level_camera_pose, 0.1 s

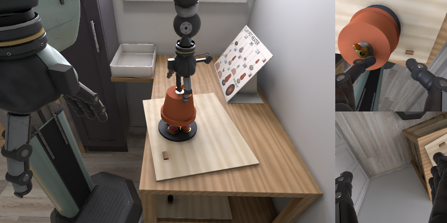R -156 233 206, 0 100 0, 30 0 95, 126, tips 0 -75 145, 23 74 147, 0 74 147, -23 74 147. L 56 410 592, 0 100 1, 24 1 -97, 49, tips 0 34 145, 23 -102 129, 0 -33 147, -23 -102 129. Base. Camera 642, 1 64 77, 100 -1 0
R461558302500600500530500595126t500500500i500500500m500500500r500500500 L514602398500600501524501403049t500500500i500500500m500500500r500500500 B500500500

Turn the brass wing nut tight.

L512603402500600500541500409047m500503499r500500501
